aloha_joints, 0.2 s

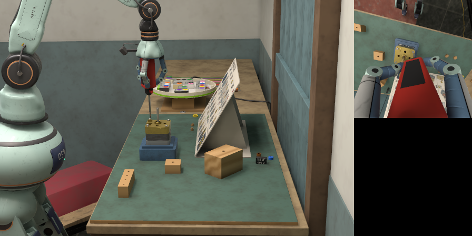R joints -12 8 113 1 54 -61, 398 90 262, -2 2 -100, 30 95 2, 38, tips 0 -27 144, 34 11 146, -10 16 144. Torso joints 306. Base. Camera 614 -1718 693, -7 95 -29, 100 6 -2
[-0.208, 0.144, 1.974, 0.010, 0.942, -1.063, 0.27, 0.000, -0.027, 0.144, 0.034, 0.011, 0.146, -0.010, 0.016, 0.144, 0.306, 0.000, 0.000, 0.000]

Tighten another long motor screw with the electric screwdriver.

[-0.213, 0.155, 1.976, -0.001, 0.940, -1.052, 0.17, 0.000, 0.012, 0.120, -0.021, -0.013, 0.101, 0.024, -0.014, 0.103, 0.306, 0.000, 0.000, 0.000]
